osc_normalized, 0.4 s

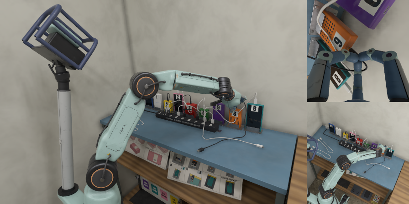R 653 -292 136, 80 -1 -59, 59 3 80, 1, tips 0 -7 130, 8 5 133, -9 5 133. Base. Camera -294 -567 527, 69 64 -34, 65 -75 -11

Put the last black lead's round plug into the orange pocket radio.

[0.002, -0.002, -0.077, 0.000, 0.000, 0.000, 1.00, 0.000, 0.019, -0.013, -0.032, -0.017, -0.025, 0.025, -0.017, -0.025, 0.000, 0.000, 0.000]
